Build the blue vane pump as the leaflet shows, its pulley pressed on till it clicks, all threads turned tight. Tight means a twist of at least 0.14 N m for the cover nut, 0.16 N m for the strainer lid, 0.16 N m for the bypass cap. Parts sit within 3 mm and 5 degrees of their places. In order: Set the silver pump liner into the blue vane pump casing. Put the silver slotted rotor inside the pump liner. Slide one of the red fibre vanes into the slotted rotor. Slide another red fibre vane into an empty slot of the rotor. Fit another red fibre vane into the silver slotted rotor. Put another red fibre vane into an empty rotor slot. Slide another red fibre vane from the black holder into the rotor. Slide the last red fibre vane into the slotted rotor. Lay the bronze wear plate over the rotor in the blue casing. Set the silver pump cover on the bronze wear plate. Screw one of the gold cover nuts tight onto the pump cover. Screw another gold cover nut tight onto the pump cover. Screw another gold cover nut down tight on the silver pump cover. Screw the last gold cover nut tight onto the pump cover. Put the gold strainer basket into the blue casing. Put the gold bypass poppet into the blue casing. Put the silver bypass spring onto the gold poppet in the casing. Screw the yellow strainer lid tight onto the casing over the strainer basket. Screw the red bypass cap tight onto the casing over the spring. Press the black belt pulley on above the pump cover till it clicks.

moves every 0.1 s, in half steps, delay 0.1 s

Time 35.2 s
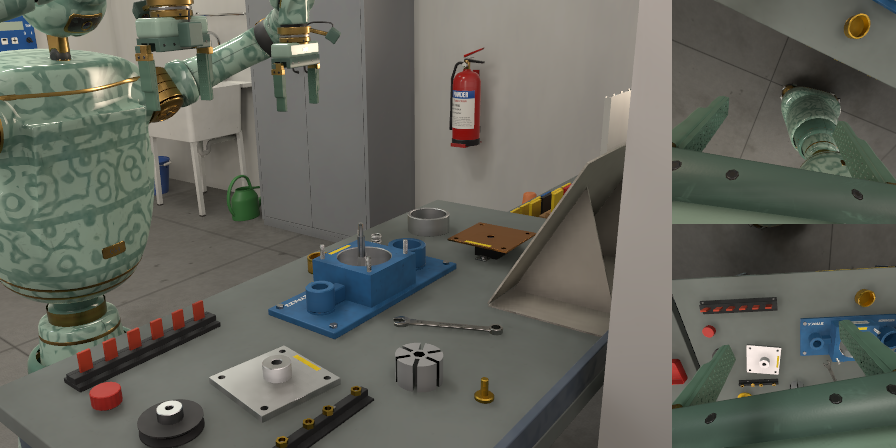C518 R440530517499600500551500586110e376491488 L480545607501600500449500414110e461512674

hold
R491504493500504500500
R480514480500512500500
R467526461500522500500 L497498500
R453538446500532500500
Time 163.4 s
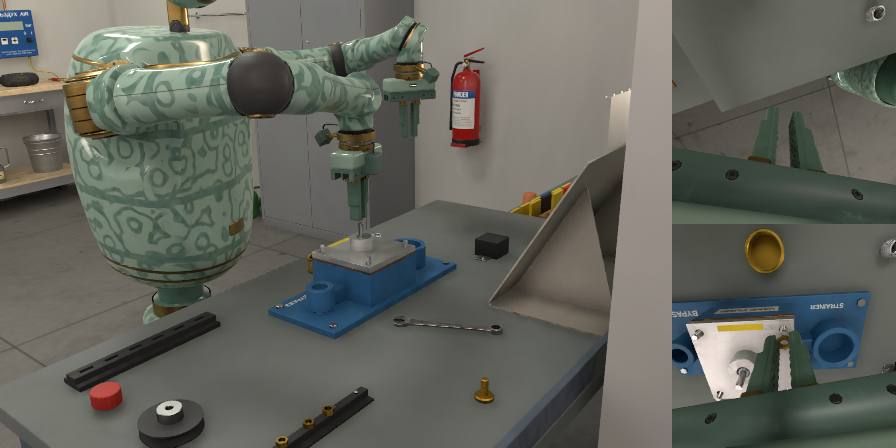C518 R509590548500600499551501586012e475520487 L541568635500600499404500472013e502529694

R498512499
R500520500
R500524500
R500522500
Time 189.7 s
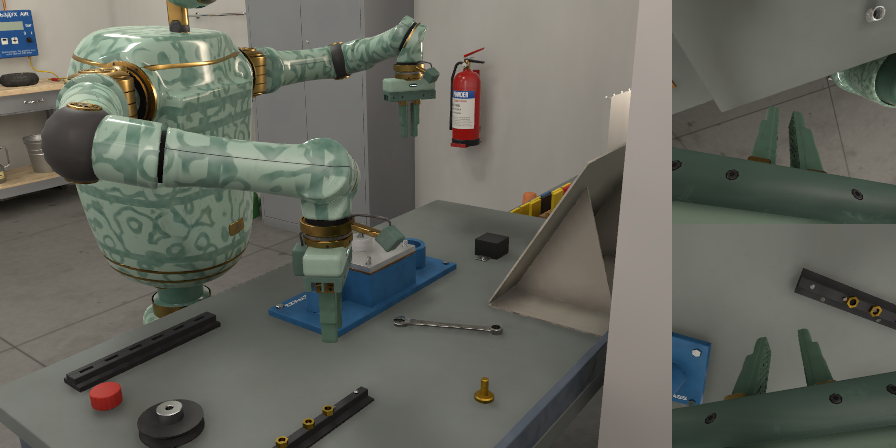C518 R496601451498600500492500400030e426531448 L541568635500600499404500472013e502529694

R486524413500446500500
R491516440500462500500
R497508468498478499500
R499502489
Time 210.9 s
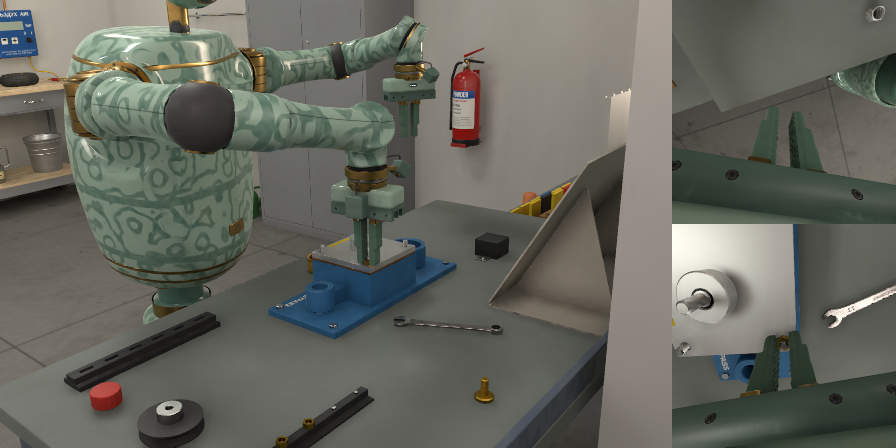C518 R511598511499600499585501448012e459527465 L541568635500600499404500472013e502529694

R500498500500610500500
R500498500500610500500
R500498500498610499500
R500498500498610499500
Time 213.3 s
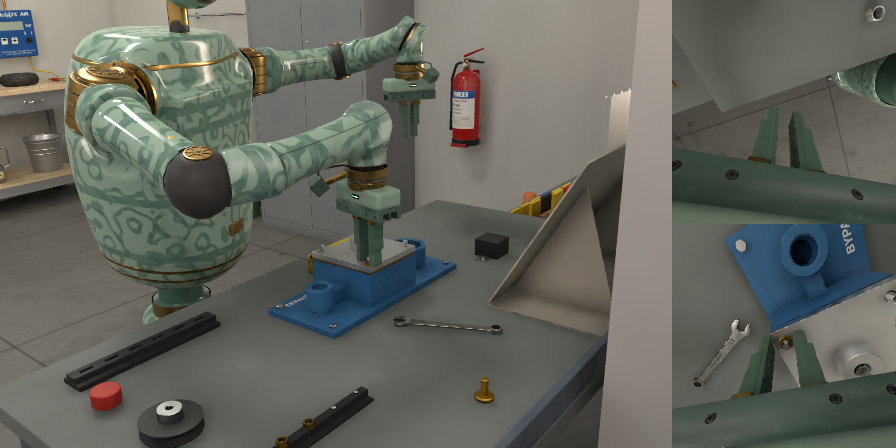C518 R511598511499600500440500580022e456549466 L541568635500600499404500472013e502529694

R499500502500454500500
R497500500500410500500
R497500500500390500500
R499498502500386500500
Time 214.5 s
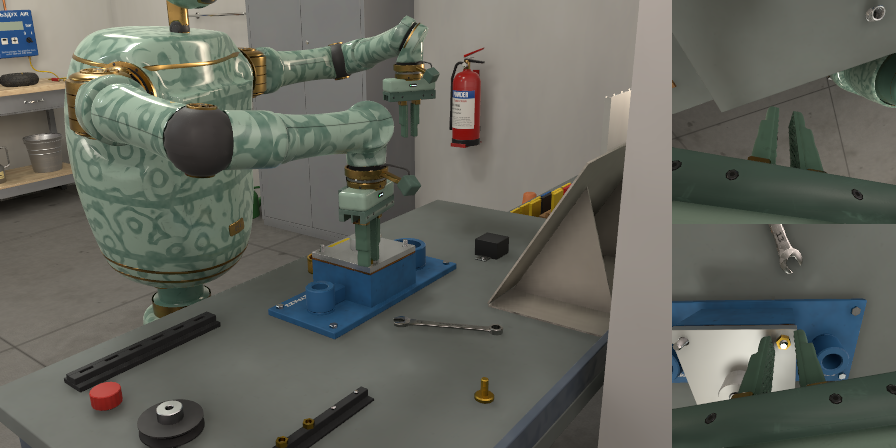C518 R511598511499600499453499412022e458535465 L541568635500600499404500472013e502529694

R500498500500386500500
R499498502500384500500
R499498502502386501500
R499498502502386501500
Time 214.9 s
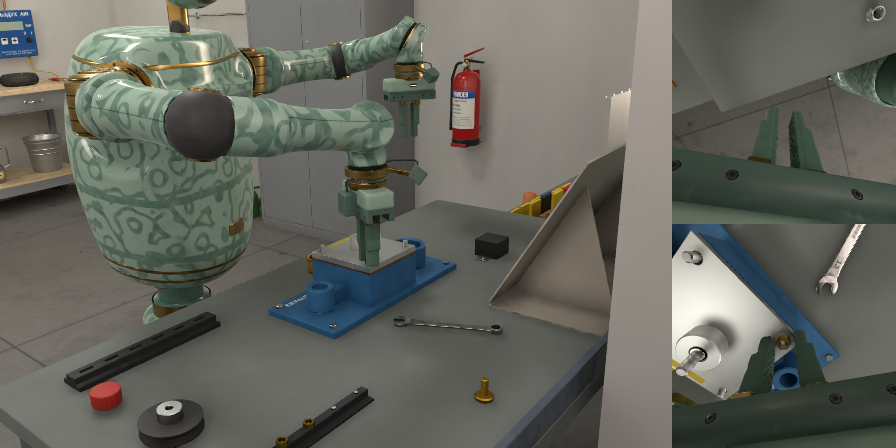C518 R511598511499600499534499406022e459530465 L541568635500600499404500472013e502529694

R500498500500386500500
R498500499500384500500
R498500499500386500500
R500498500500394500500
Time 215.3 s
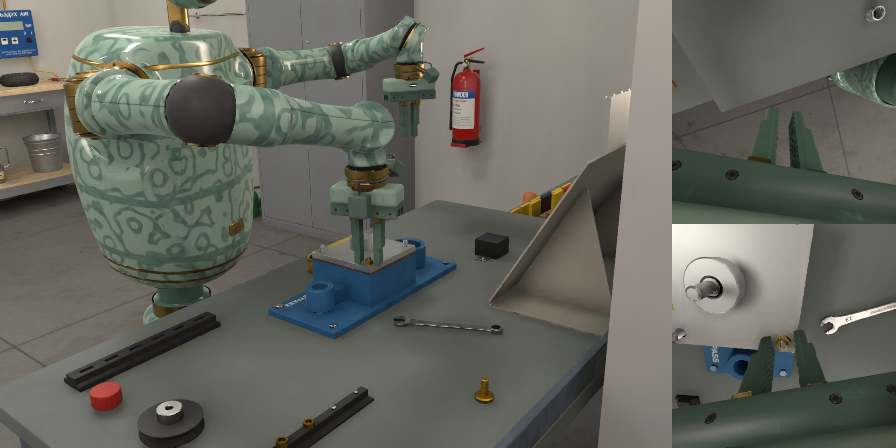C518 R511598511499600499596501472022e459525466 L541568635500600499404500472013e502529694

R499498502500432500500
hold
hold
R498500499500500500478
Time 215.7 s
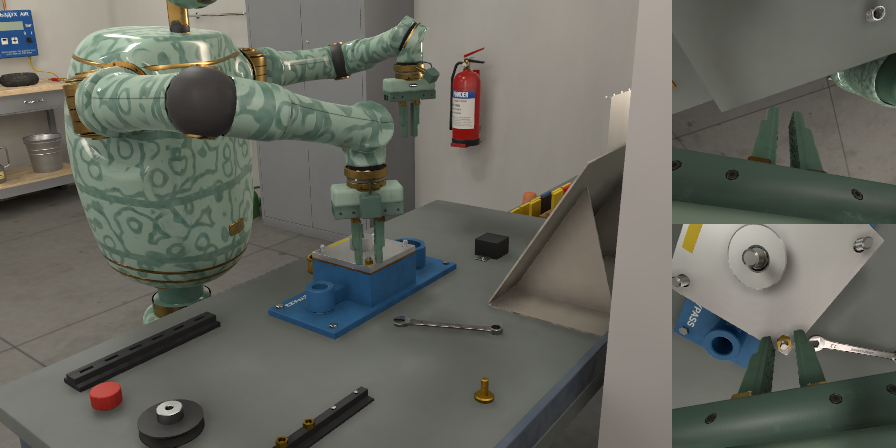C518 R511598511499600499599501512022e459523466 L541568635500600499404500472013e502529694

hold
hold
hold
R500500500500508500500
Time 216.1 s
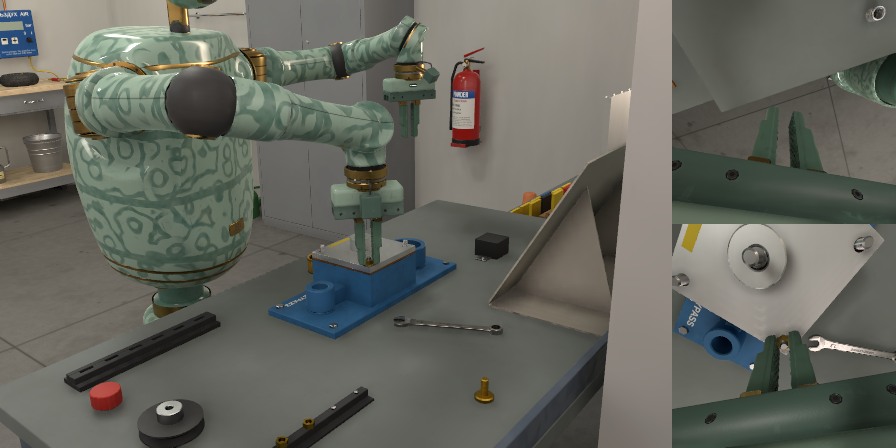C518 R511598511500600499599501513012e459523466 L541568635500600499404500472013e502529694

R500498500500548500500
R500498500500590500500
R500498500500610500500
R500498500501612498500e493528492
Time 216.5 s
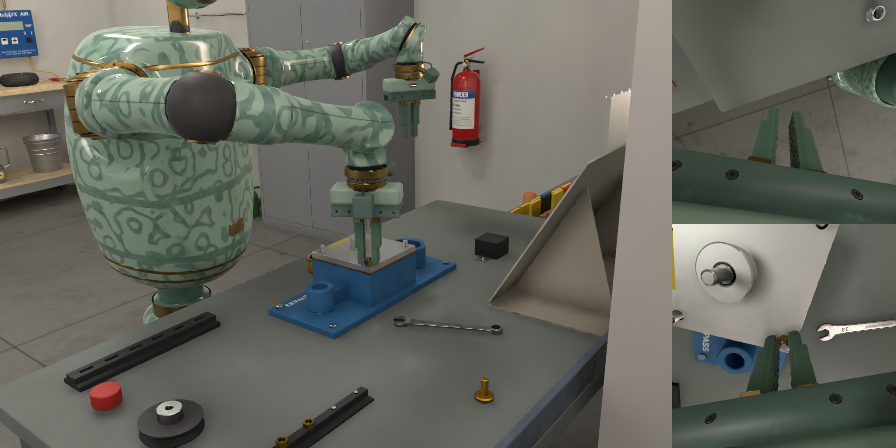C518 R511598511499600499595501469012e459524466 L541568635500600499404500472013e502529694

R500498500501614498500
R500498500501614498500
R500498500500614500500
R500498500500614500500
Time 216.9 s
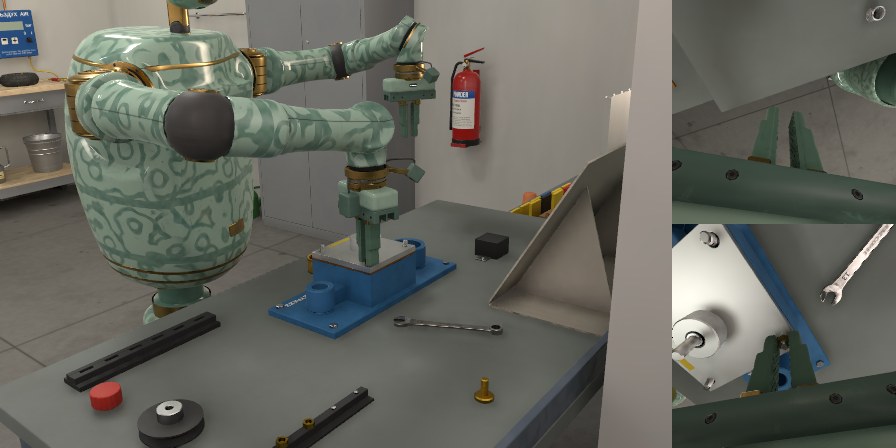C518 R511598511499600499541500409012e458530465 L541568635500600499404500472013e502529694

R500498500500614500500
R500498500500614500500
R500498500500614500500
R500498500498614499500
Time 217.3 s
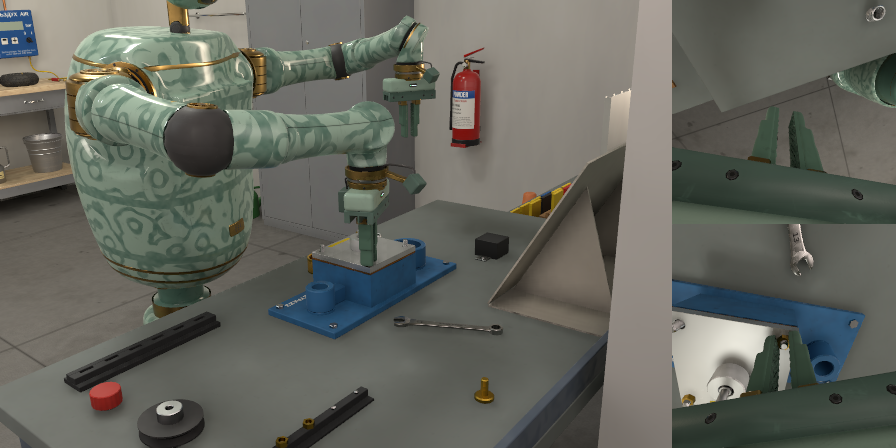C518 R511598511499600499460499408012e458535465 L541568635500600499404500472013e502529694

R498498499498614499500
R498498499500616500500
R498498499500614500500
R498498499500610500500
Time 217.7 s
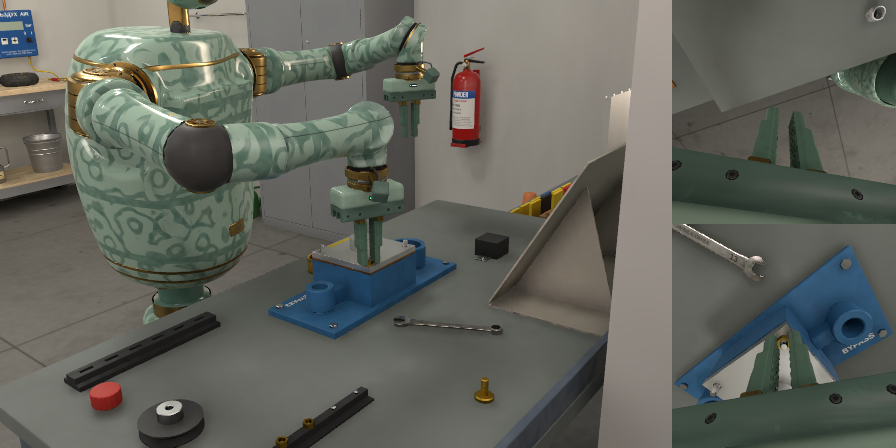C518 R511598511499600499405499468012e457540465 L541568635500600499404500472013e502529694

R498498499500584500500
R498498499500554500500
R498498499500542500500
R500498500500540500500
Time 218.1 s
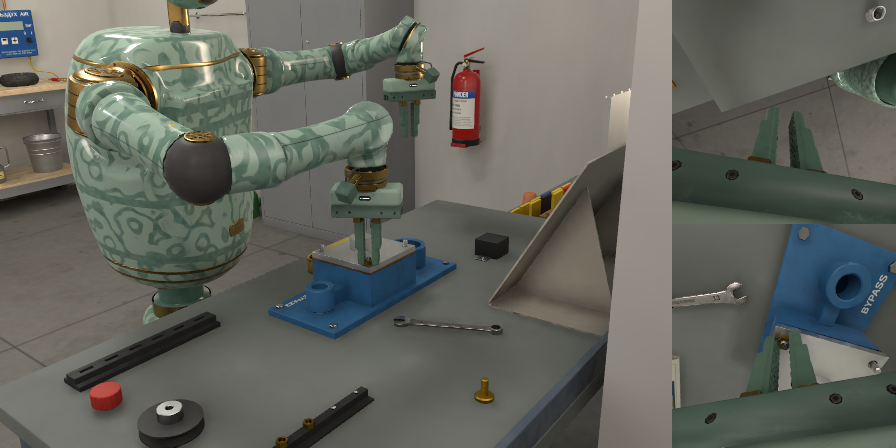C518 R511598511499600500402499522012e457544465 L541568635500600499404500472013e502529694

R500498500498540499500
R500498500498538499500
R500498500500524500500
hold
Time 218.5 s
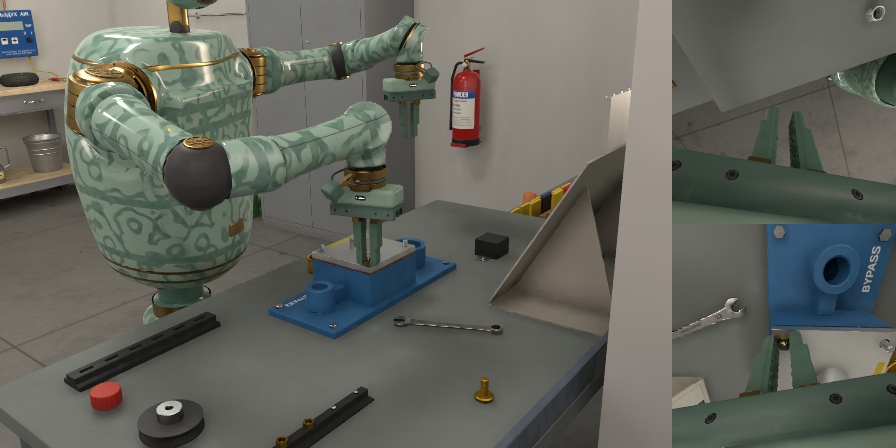C518 R511598511499600499411500546013e456546465 L541568635500600499404500472013e502529694

hold
R500498500500502500510
hold
hold
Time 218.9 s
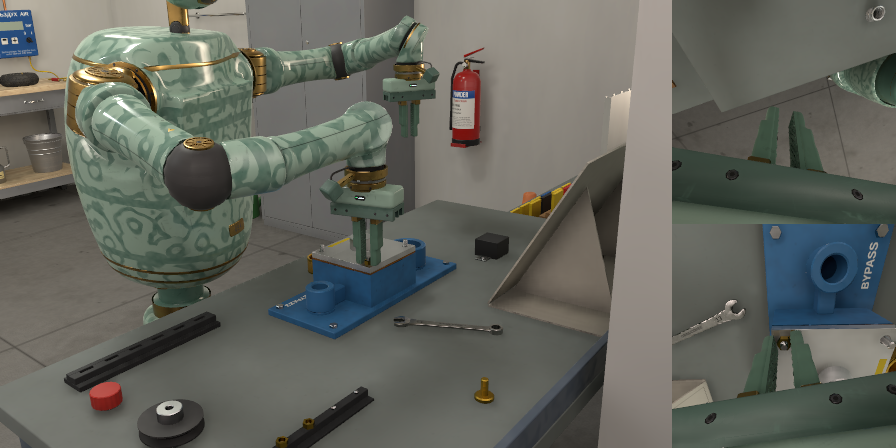C518 R511598511499600499412500548015e456546466 L541568635500600499404500472013e502529694

hold
R499498502
R499490502
R498480499500498500507
R497470490500492500500
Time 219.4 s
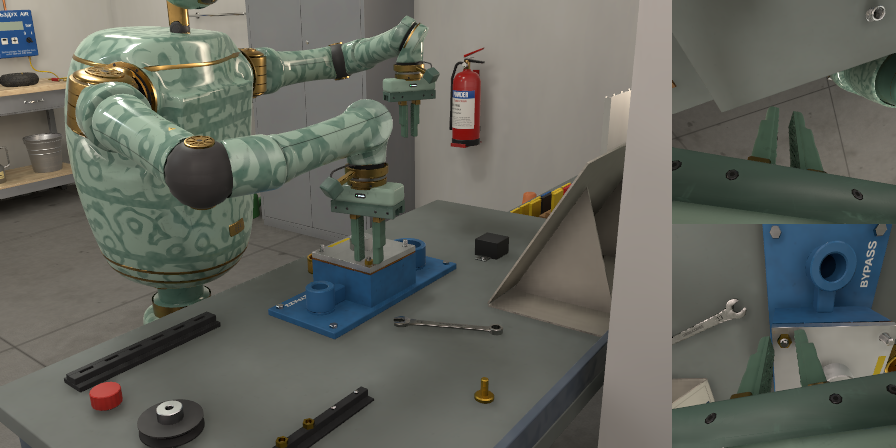C518 R511596511499600499412500548024e457545466 L541568635500600499404500472013e502529694

R493466477500482500500
R484480442500454500500
R474500409500428500500
R471514391500414500500
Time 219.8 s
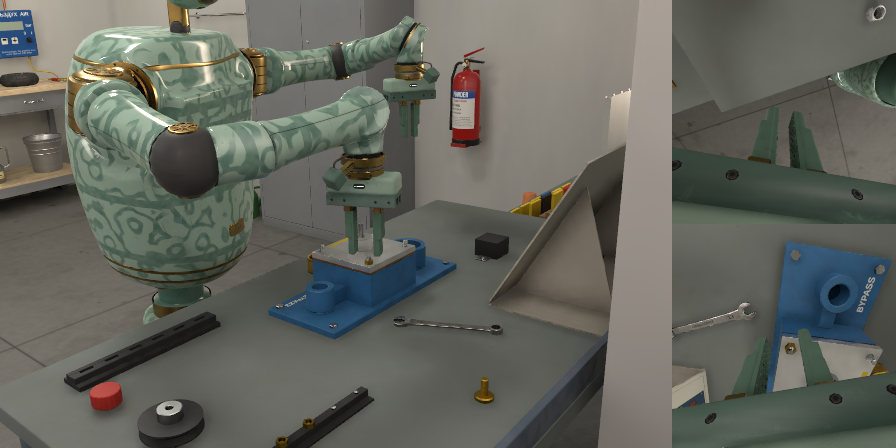C518 R509592503499600499403499526030e453541462 L541568635500600499404500472013e502529694

R469520390500412500500
R471520391498412499500
R471520391498412499500
R471520391499410502500
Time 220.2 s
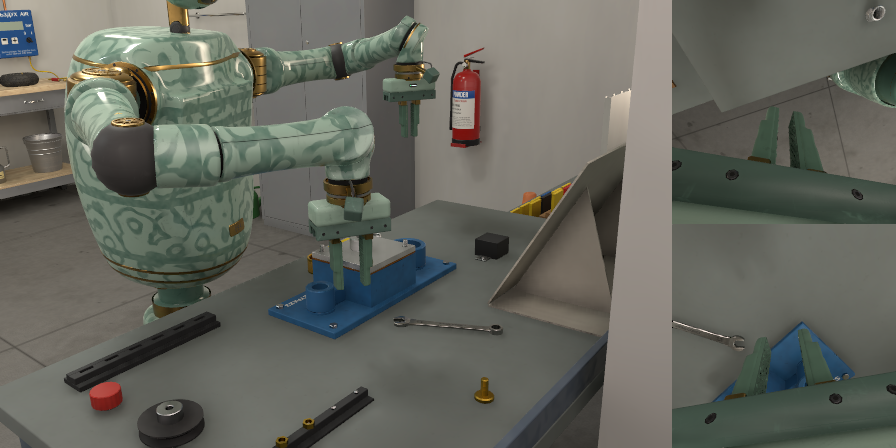C518 R503596479500600500407500463030e439537453 L541568635500600499404500472013e502529694

R471520391499410502500
R471520391500412500500
R471520391498412499500
R471520394498412499500
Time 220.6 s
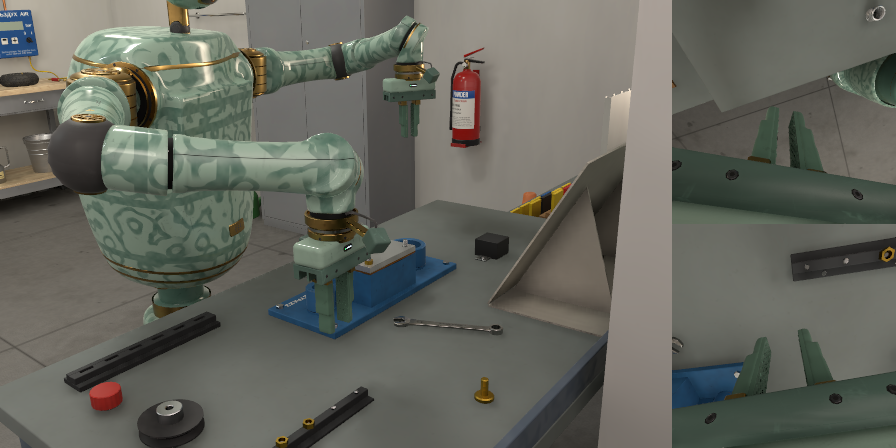C518 R498600459499600500442499419030e428535449 L541568635500600499404500472013e502529694

R471520394500410500500
R471520394500414500500
R474518404500420500500
R480512428497440500500
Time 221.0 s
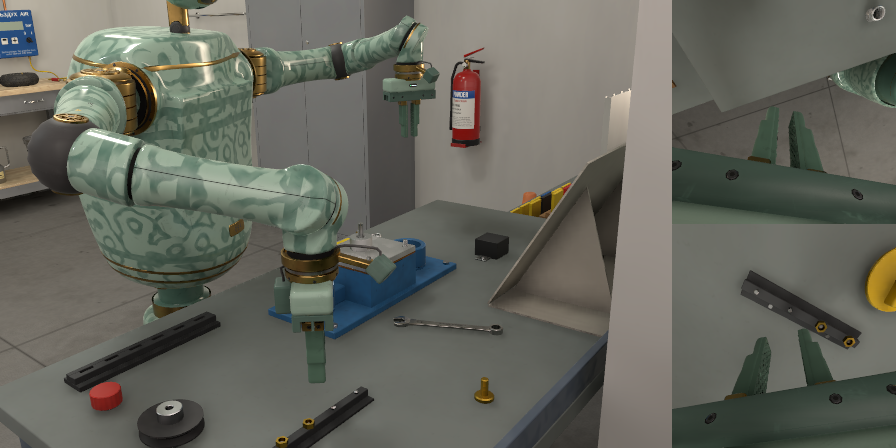C518 R491605434499600501508501400030e422534447 L541568635500600499404500472013e502529694

R487508455497460500500
R494502478500480500500
R498500493
hold
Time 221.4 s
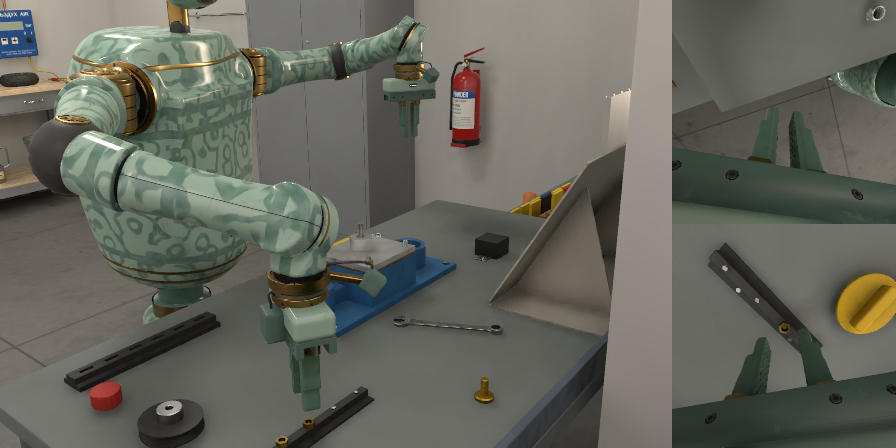C518 R488606425499600500533501406030e423534447 L541568635500600499404500472013e502529694

hold
R500516500
R500530500
R500536500
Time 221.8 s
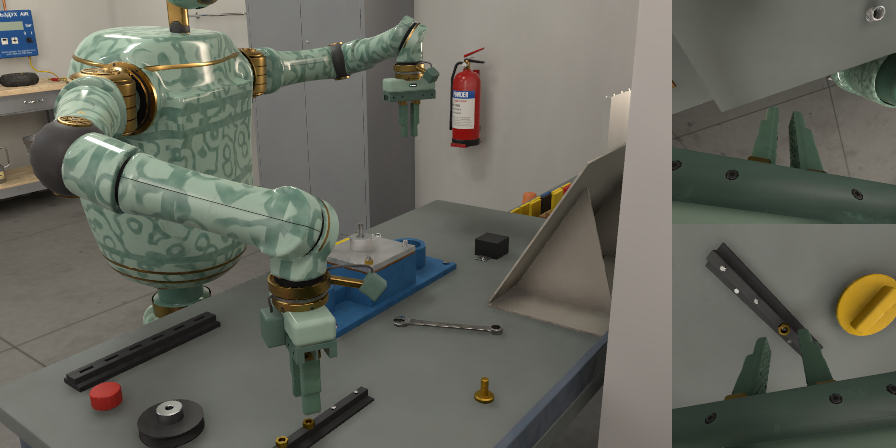C518 R488607425499600500533501406030e423535448 L541568635500600499404500472013e502529694

R500532500498500499500
R500522500
R499514502
hold
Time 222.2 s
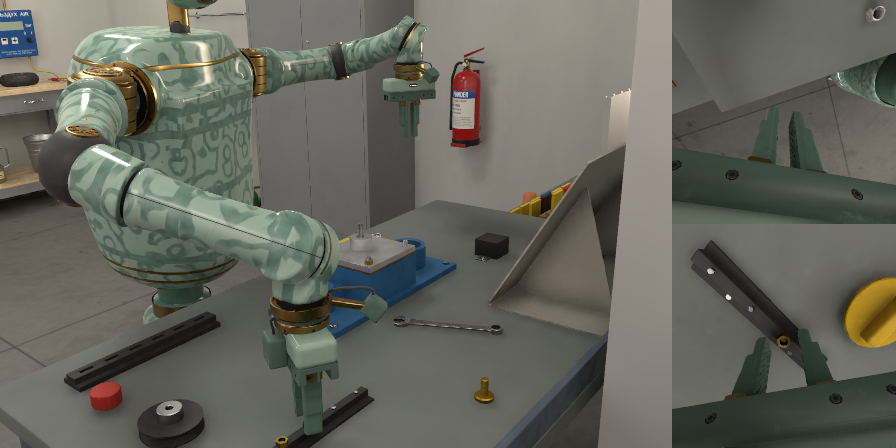C518 R489614425499600500533500406030e424538448 L541568635500600499404500472013e502529694

hold
hold
R500498500500500500470
hold
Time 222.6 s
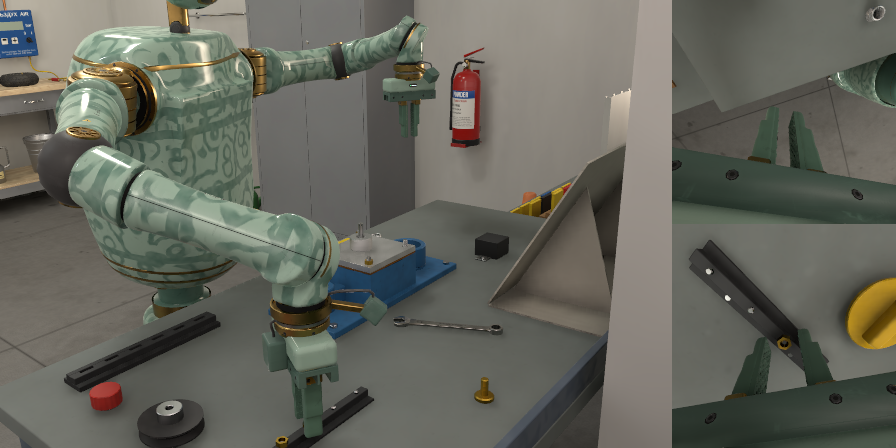C518 R488615425499600500533500406029e424538448 L541568635500600499404500472013e502529694

hold
hold
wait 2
R497482500
R499464502
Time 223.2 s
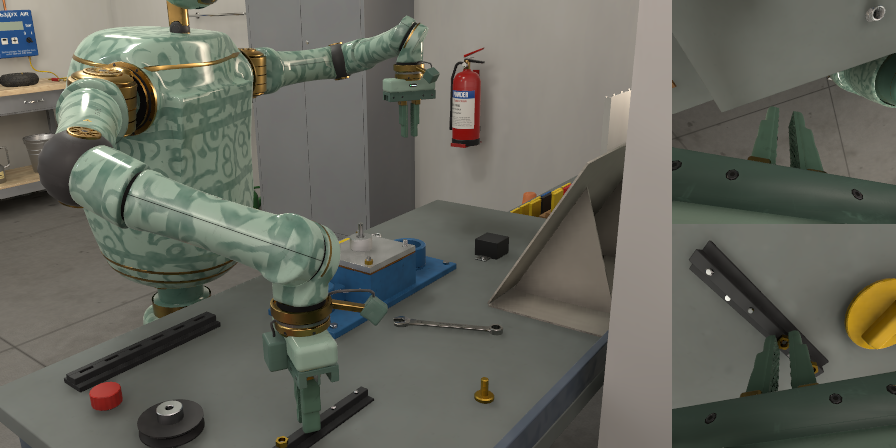C518 R489615425499600500533500406012e424538448 L541568635500600499404500472013e502529694

R503446510500496500500
R507440523500486500500
R519448550499468502500
R528464578499452502500
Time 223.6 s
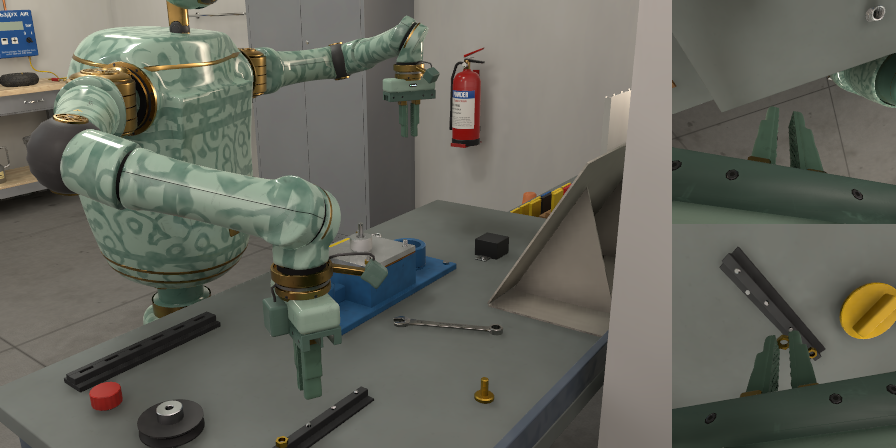C518 R490604428499600499540500408012e422534447 L541568635500600500404500472013e502529694

R536476597502442501500
R539482604502436501500
R540484608502434501500
R539484609500434500500
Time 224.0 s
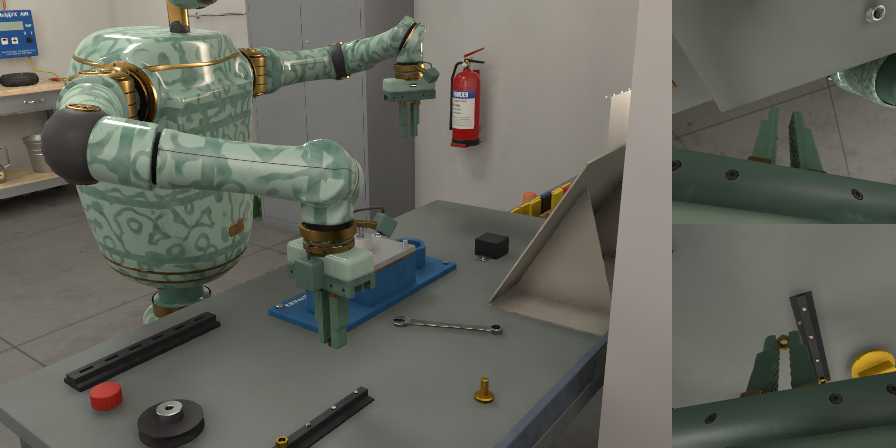C518 R498599449499600499575500434012e426531448 L541568635500600500404500472013e502529694

R538484608500436500500
R538484608502436501500
R539484609503434500500
R540482608503434500500
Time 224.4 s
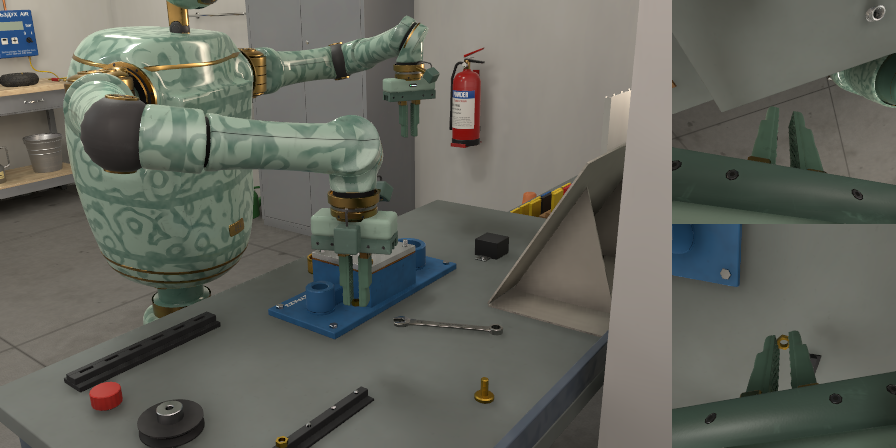C518 R506596472498600499597501476012e437529452 L541568635500600500404500472013e502529694

R539482606501434498500
R539482606500434500500
R538484608500434500500
R538486608503436500500
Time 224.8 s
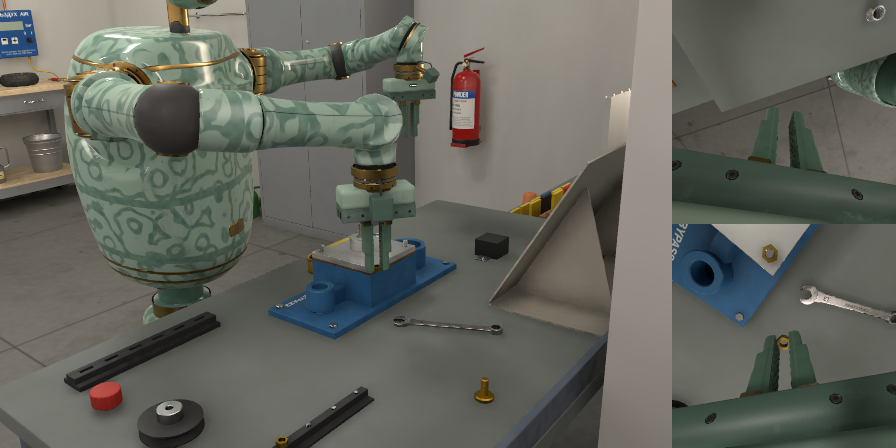C518 R515592494499600498597501525012e451527459 L541568635500600500404500472013e502529694

R539490609503436500500
R540492608501434498500
R539494604500436500500
R533496597500442500500
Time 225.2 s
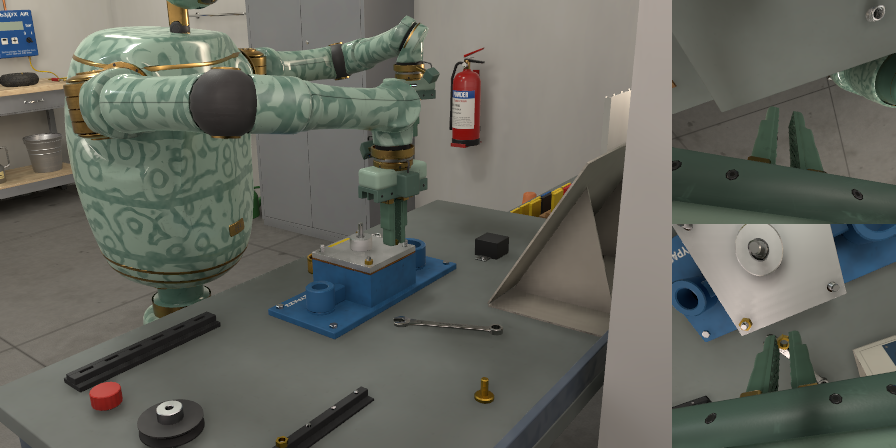C518 R522591514499600499578501563012e466524472 L541568635500600500404500472013e502529694

R525498572501456498500
R516498545501470498500
R507498521501486498500
hold
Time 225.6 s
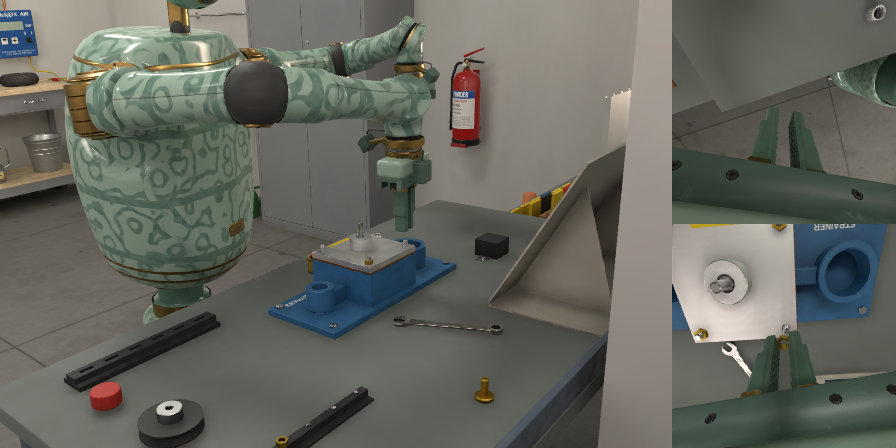C518 R528590530499600499551501586012e474523484 L541568635500600500404500472013e502529694

hold
R498500499
hold
hold
hold
R498500499
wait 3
R500504500
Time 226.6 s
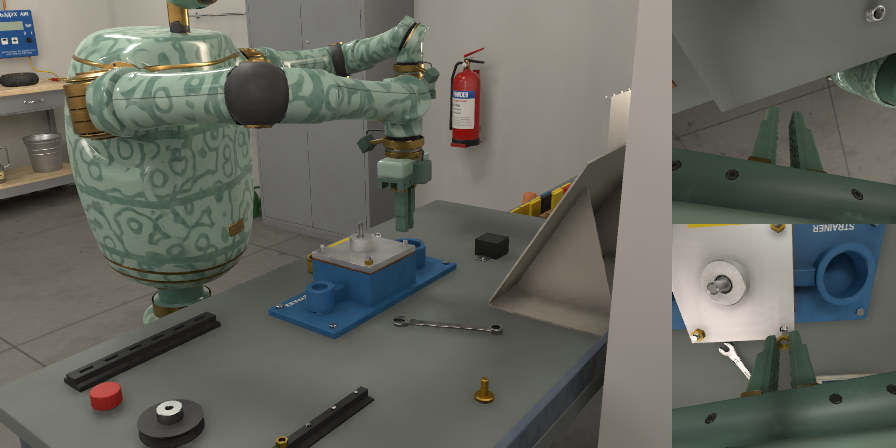C518 R528590531500600499551501586012e474523485 L541568635500600499404500472013e502529694

R500508500
R498516499
R498522499
R498522499
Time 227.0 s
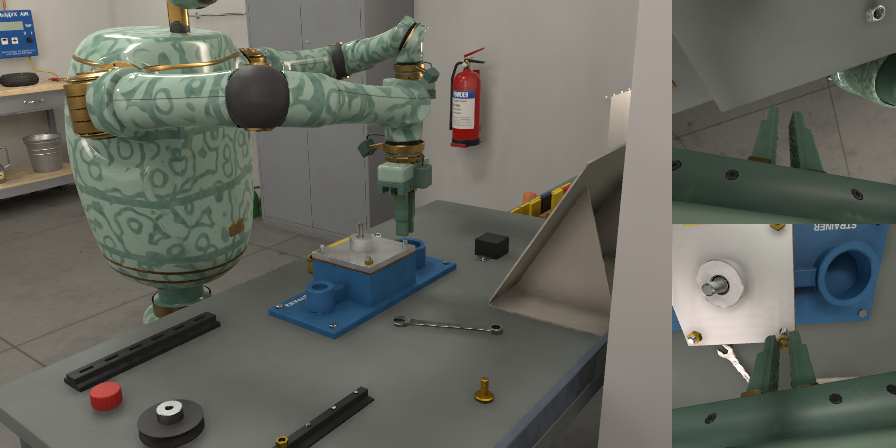C518 R528593530500600499551501586012e475524485 L541568635500600499404500472013e502529694

R500520500
R499514502
R500510500
hold
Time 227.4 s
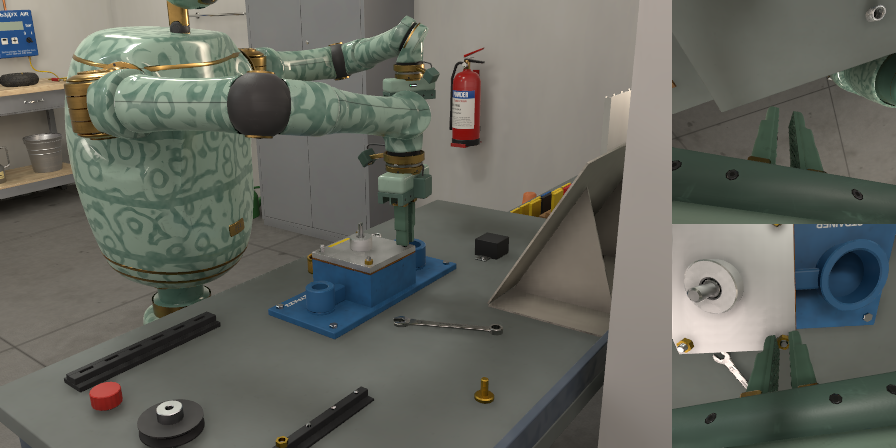C518 R528597531500600499551501586012e475527485 L541568635500600499404500472013e502529694

R498502499
hold
hold
R498502499500544500500
R498502499500588500500
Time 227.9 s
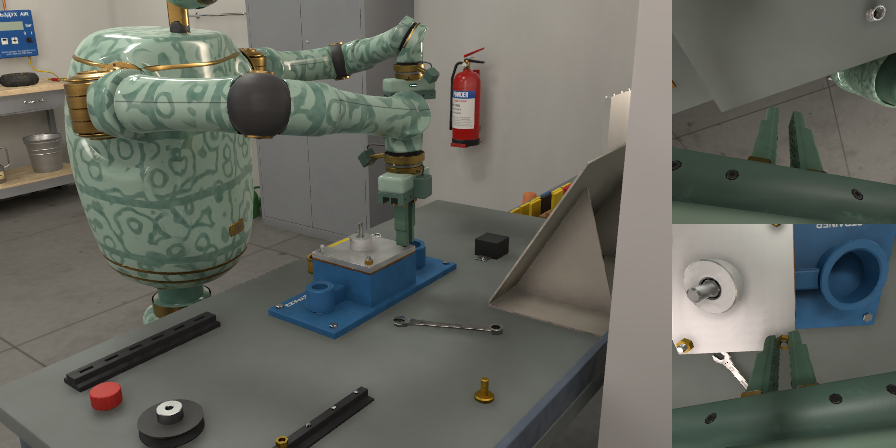C518 R529597531500600499554501584012e475527485 L541568635500600499404500472013e502529694

R498502499500606500500
R498502499500608500500
R498502499500610500500
R498502499500610500500
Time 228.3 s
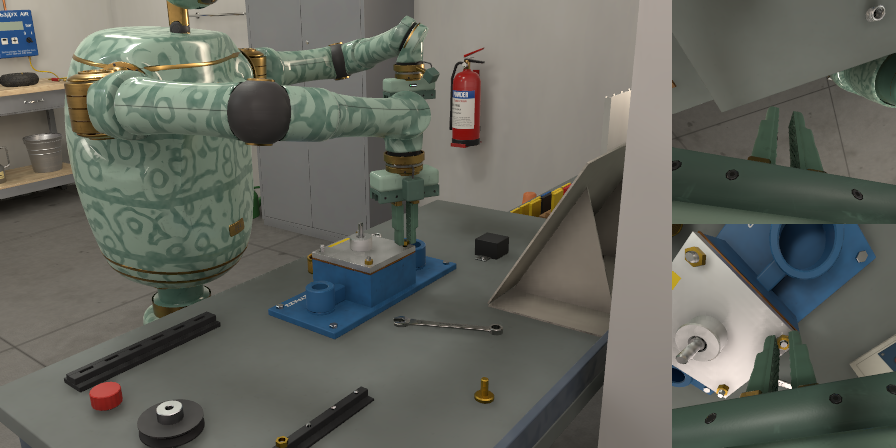C518 R529597531500600499597501524012e475529485 L541568635500600499404500472013e502529694

R498502499500610500500
R498502499500610500500e497526500
R498502499502608501500
R500502497500610500500
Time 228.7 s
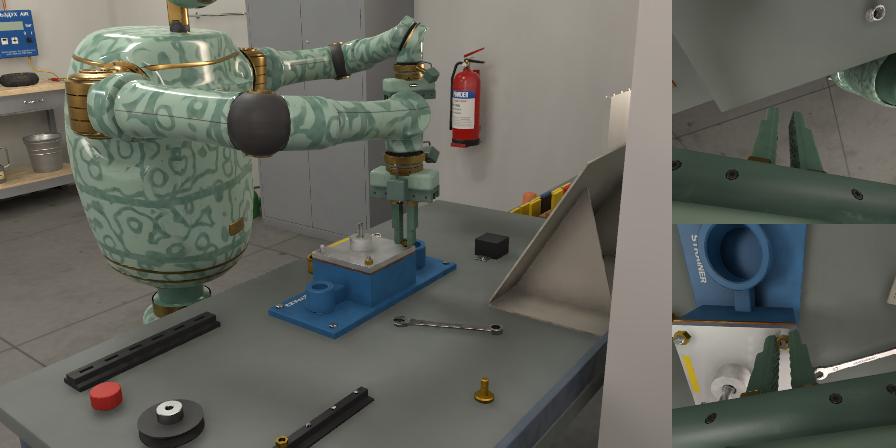C518 R528597531499600499585500448012e474533485 L541568635500600499404500472013e502529694

R500502497500610500500
R500502497500610500500
R500502497500608500500
R500502497500608500500
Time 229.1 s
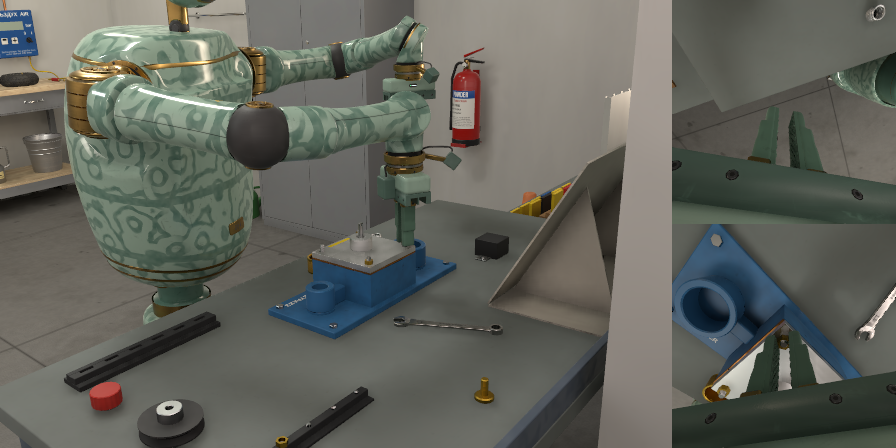C518 R528597531499600499532499405012e474538485 L541568635500600499404500472013e502529694

R500502497500608500500e498528503
R500502497500610500500
R500502497500610500500
R500500497500608500500
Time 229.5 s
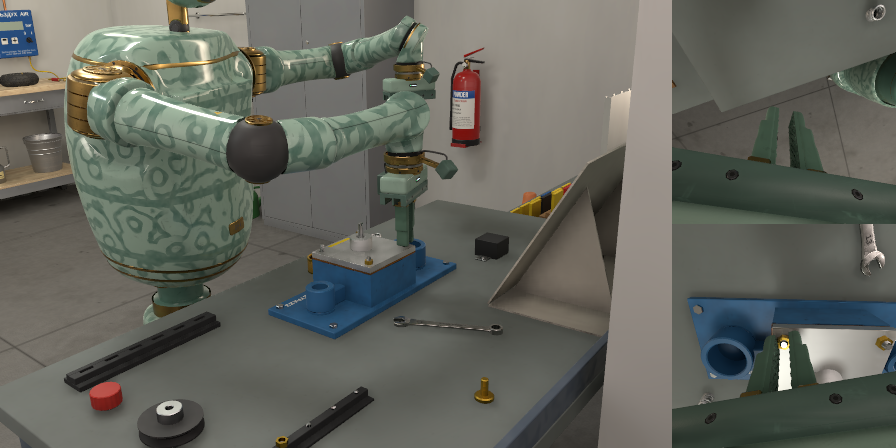C518 R528597531500600499456499410012e473543485 L541568635500600499404500472013e502529694

R500500497500610500500
R500500497502610501500e500506500
R500500497502608501500
R500500497499608502500e500498500
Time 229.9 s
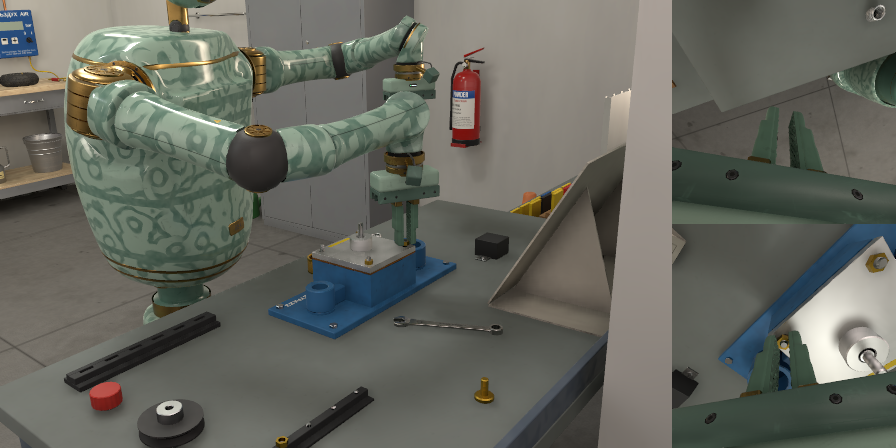C518 R528597531499600500403500478012e473546486 L541568635500600499404500472013e502529694

R500500497499608502500e500498500
R500500497499610502500e500498500
R500500497499608502500
R500500497500602500500
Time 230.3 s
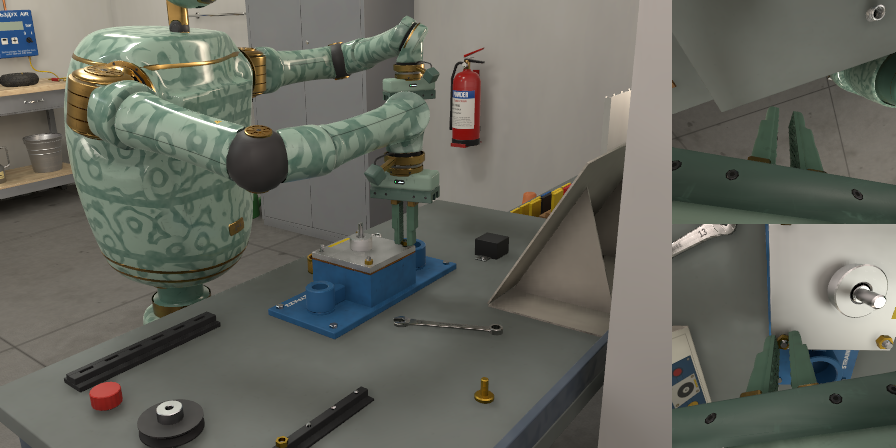C518 R528597531499600499415500553012e473546486 L541568635500600499404500472013e502529694

R500500497500564500500
R500500497500524500500
hold
hold
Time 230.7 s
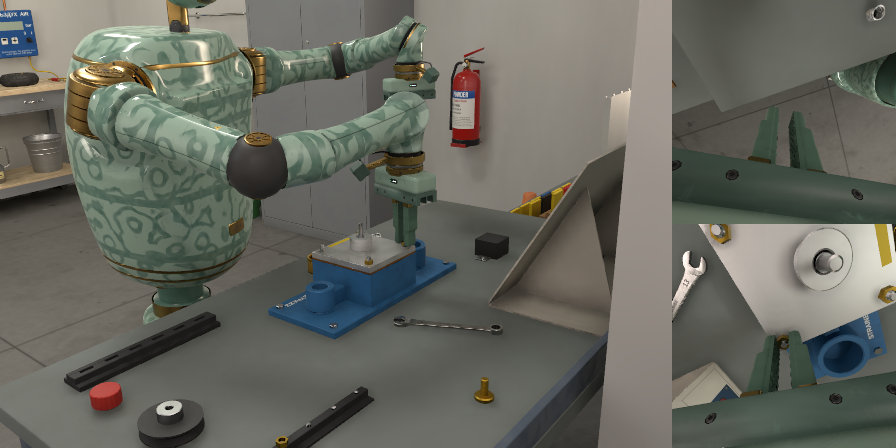C518 R528597531500600500442500581012e473549486 L541568635500600499404500472013e502529694

R500500497500500500510
hold
hold
hold
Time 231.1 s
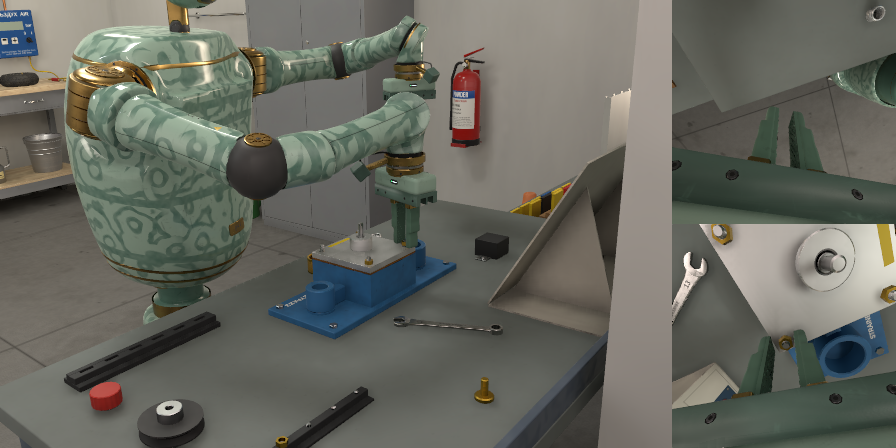C518 R529597530499600500442500582022e472549486 L541568635500600499404500472013e502529694

R497498500500492500500
R497498500500454500500
R500500500500414500500
R500500500500394500500
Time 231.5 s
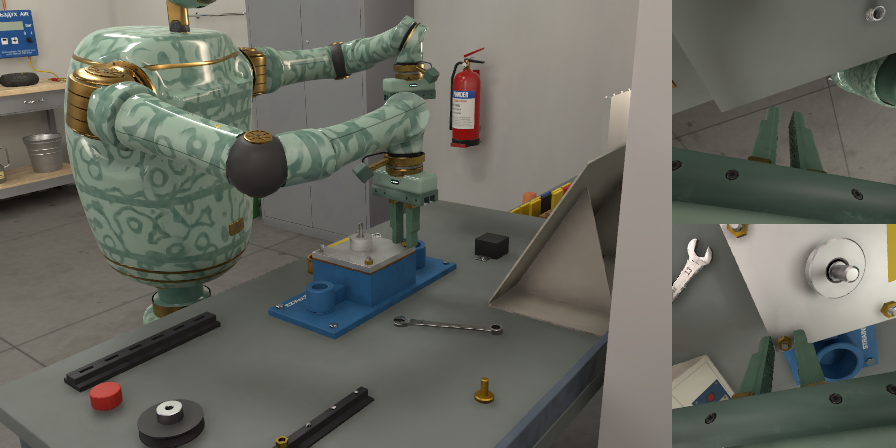C518 R528597530499600500426500567022e473548486 L541568635500600499404500472013e502529694

R500498500500392500500
R500498500501390498500
R500498500501390498500
R497498500500390500500
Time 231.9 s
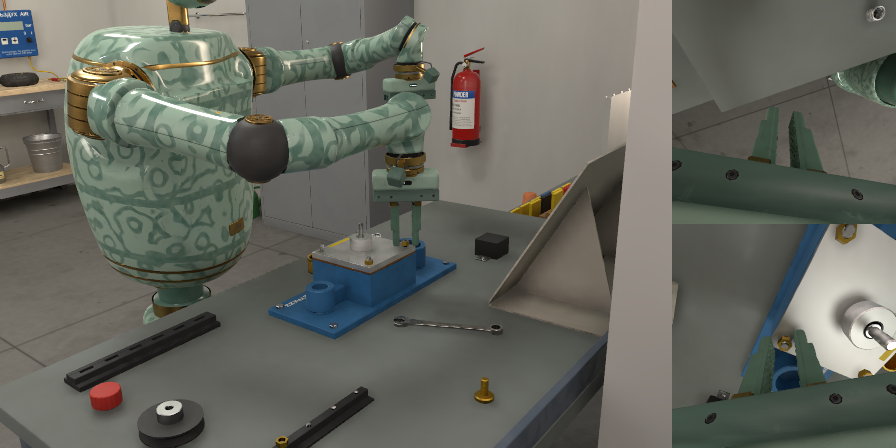C518 R529597530499600500400499493022e473542485 L541568635500600499404500472013e502529694

R497498500500390500500
R499500502500390500500
R500500500501390498500
R500498500501390498500
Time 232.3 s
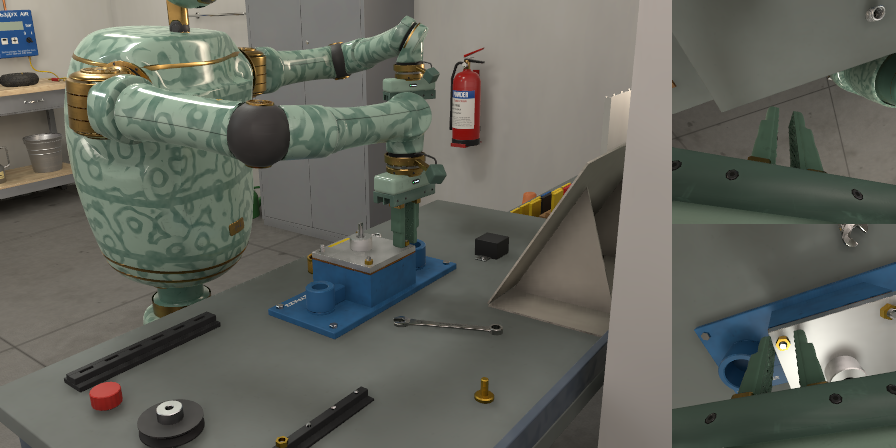C518 R528597530499600499436499423022e474537485 L541568635500600499404500472013e502529694

R498498499500390500500
R499498502500390500500
R499500502500392500500
R500498500501390498500
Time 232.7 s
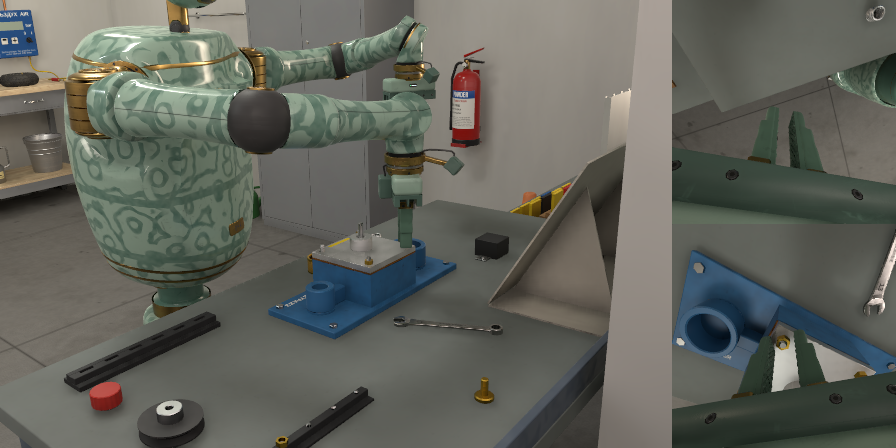C518 R528597530499600499511499401022e475532485 L541568635500600499404500472013e502529694

R498498499501390498500e502490501
R498498499500390500500
R500500500500390500500
R500500500500390500500
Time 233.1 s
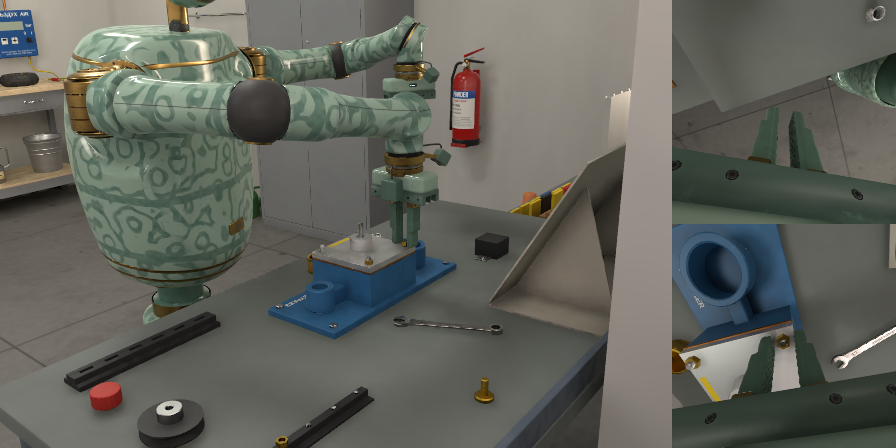C518 R528597530499600499579500439022e475529485 L541568635500600499404500472013e502529694

R499498502500390500500
R499498502500390500500
R499498502500390500500
R498500499500390500500
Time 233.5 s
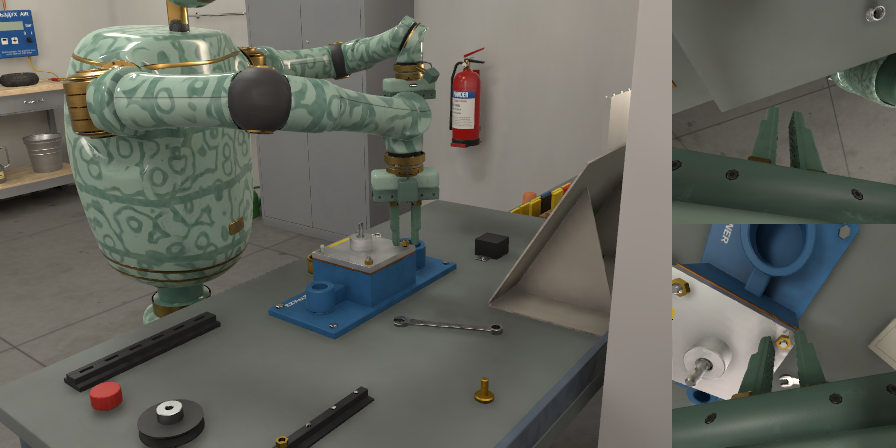C518 R529597530499600499599501515022e475525486 L541568635500600499404500472013e502529694

R500500500500390500500
R500498500500390500500
R499498502500396500500
R497502500500434500500
